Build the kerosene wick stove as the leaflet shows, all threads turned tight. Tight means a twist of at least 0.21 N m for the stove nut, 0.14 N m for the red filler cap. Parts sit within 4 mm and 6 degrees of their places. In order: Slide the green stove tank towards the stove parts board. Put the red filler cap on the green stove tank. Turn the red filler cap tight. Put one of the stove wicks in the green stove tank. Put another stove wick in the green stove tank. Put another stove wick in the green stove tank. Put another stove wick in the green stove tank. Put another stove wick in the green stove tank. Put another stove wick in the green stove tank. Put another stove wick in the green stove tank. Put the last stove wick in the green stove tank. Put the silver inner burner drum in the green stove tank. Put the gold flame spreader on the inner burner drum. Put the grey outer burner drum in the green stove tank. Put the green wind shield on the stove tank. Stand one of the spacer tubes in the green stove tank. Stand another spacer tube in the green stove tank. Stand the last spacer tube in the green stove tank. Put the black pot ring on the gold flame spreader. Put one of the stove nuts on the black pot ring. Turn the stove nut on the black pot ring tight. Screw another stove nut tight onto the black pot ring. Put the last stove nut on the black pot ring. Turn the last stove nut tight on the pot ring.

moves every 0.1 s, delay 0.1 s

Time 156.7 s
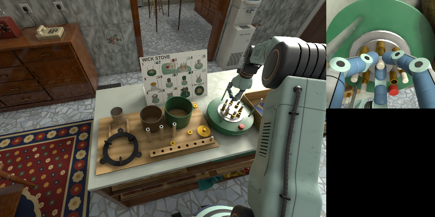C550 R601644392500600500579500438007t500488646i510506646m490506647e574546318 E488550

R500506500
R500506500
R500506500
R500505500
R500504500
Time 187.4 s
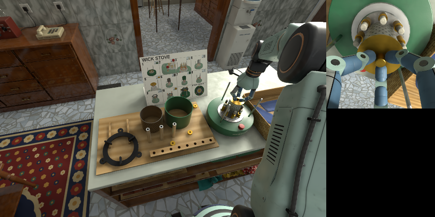C550 R599633381500600500598500520018t500482646i514509646m487508646e571533307 E488550

Rt500495500i506503500m492504500
R499496500i504502500
R498487500t500501500i499499500m501499500
R491476499t500497501i502501501m498501501
R480466498t500478504i518510504m482510504
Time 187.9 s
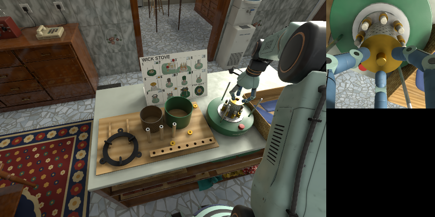C550 R598629380499600500598500520035t500475646i522513646m477513646e569531305 E488550

R467466497t500459502i538522502m463522502
R456472496t500456499i541524499m459523499
R447481495t500469497
R441489495500500500500t500482497
R439499494m495503498
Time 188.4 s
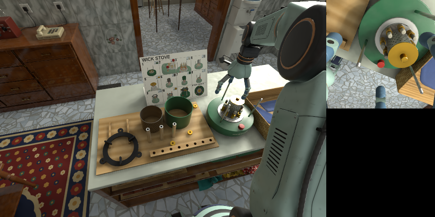C550 R579615379500600501598500520125t500430648i561535648m438535648e561524299 E488550

R438510494
R439518495t500499500
R438521495t500501500i501500500
R438522494500500500500
R439522494
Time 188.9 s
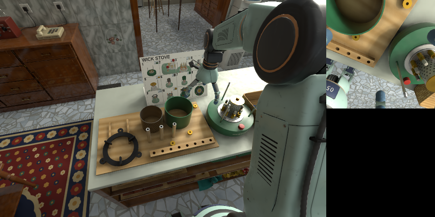C550 R545621376500600501598500520138t500422647i566538647m433538646e549522297 E488550

R439522494
R439523494
R438523494
R439522495
R444520495
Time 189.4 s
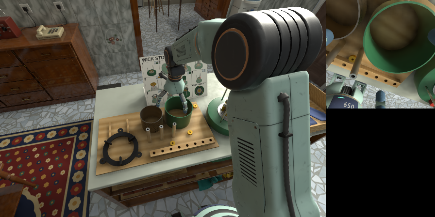C550 R512633372501600501598499520138t500423647i567538647m433538646e535527301 E488550

R451518495
R462514496
R475509497
R486505499
hold
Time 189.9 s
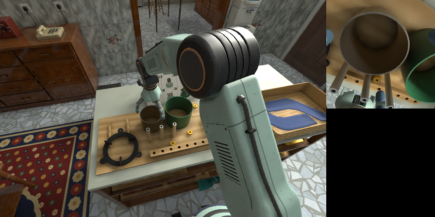C550 R488641370501600500598499520138t500423647i567538647m433538646e523535305 E488550

R499500500
hold
hold
R501505499
R501511497
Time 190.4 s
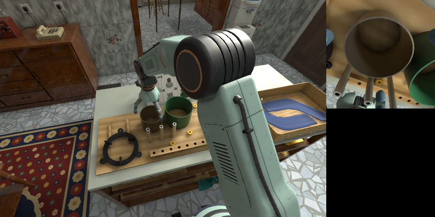C550 R486642370500600501598500520138t500423647i567538647m433538646e523535305 E488550

R500517497
R500519498499499500500t500505500i496498500m505497500
R500516500
R500511500500500500500i496498500
R500506500t500500501i498499501m503499501
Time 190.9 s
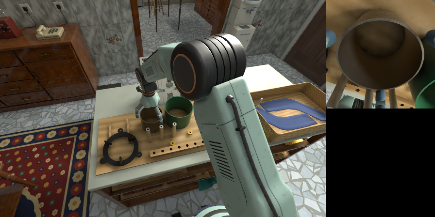C550 R486651369500600500598500521129t500427647i563536647m438536647e521538307 E488550

Rt500505501i492495502m508496502
R500500500t500499500i498499500m503499500
Rt500504501i493496501m508496501
Rt500502499i499500499m497502499
Ri499499499
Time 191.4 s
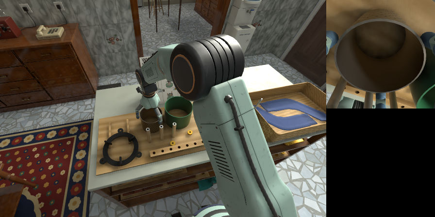C550 R486652369500600500598500521118t500431648i558533648m443533647e521539308 E488550

Rt500503499i503502499
Ri496498501m506496501
Rt500508501i489494501m514492501
R500498500t500513501i481489501m520488501
R500491500
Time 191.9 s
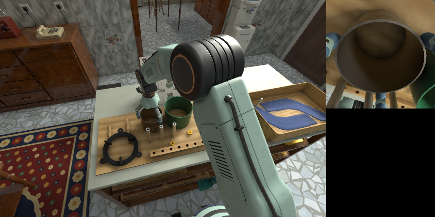C550 R486651369500600500598500521116t500433647i557533647m443533647e521539308 E488550

R500481500i484491501
R502468501i484492501
R503456502
R504450503
R505447503
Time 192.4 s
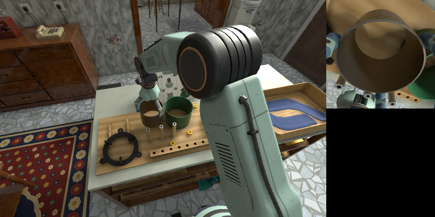C550 R487636370500600500598500521115t500434647i557532647m444532647e524533303 E488550

R506452504
R510459506500501500500
R521469512500503500500
R533478517500504500500
R542486521499504500500
